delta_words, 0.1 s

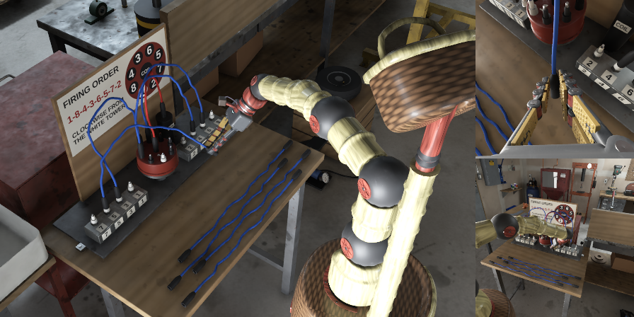R -90 1317 1391, -60 78 -15, -16 6 99, 16. Base. Camera 1440, 0 70 71, 100 0 0

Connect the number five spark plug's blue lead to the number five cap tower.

R left 30 up 31 near 2 tipnear 2 cw 9 tipleft 18 close 16 B500500500
